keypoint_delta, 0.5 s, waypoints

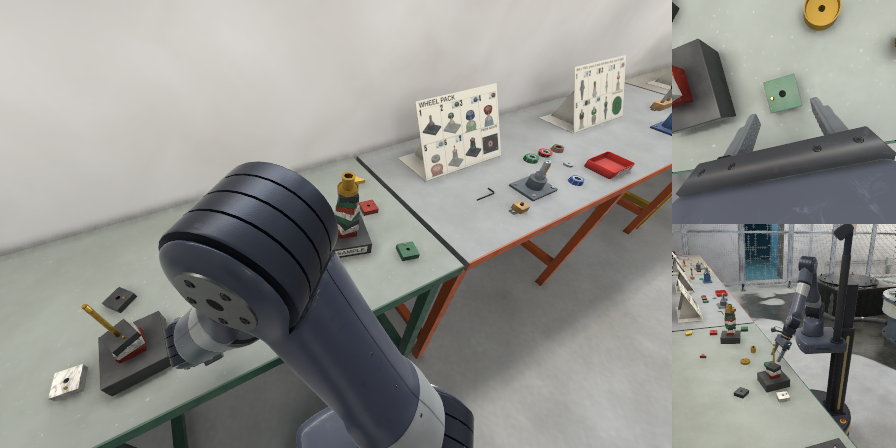R -273 645 284, -23 89 39, 86 0 51, 75. Base. Camera 705, 0 70 71, 100 0 0

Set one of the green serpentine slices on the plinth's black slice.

R491537515501500502502499500 B500500500
